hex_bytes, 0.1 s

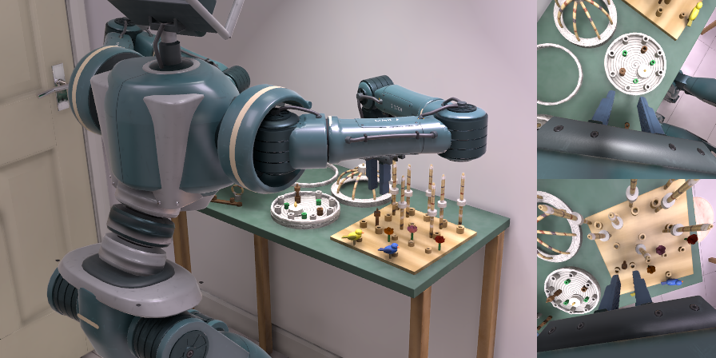R 204 752 1607, 4 100 3, 63 0 -78, 23. L -24 763 1757, 37 92 -16, -40 1 -92, 40. Base. Camera 864, -2 41 91, 100 4 0

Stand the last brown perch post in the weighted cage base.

80A7ED8778047D5860CB874476477288E85C6DAA21800800800
